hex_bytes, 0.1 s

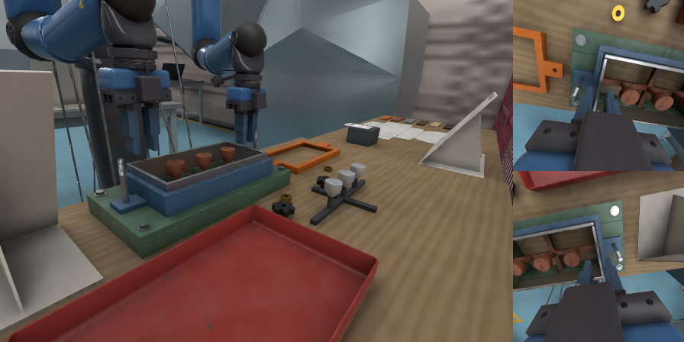R -191 133 448, 0 100 0, -63 0 -77, 24. L -19 163 654, 0 100 0, -64 0 -77, 24. Base. Camera 279, 2 36 93, 100 -5 0

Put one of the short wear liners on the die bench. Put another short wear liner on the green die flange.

7F47FB8B0800800800BED8017FF85A800800800BEB800800800
